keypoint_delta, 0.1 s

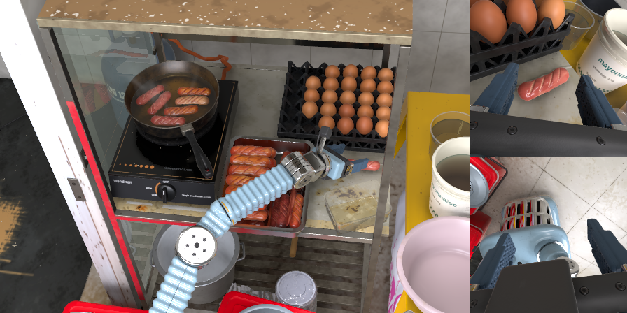R 202 1242 469, 0 100 0, 58 0 -81, 94. L 208 1444 1201, 69 47 55, 66 -10 -75, 73. Camera 1518, -6 76 64, 100 7 0

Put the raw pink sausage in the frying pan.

R500500500 L501506508499498505496499502
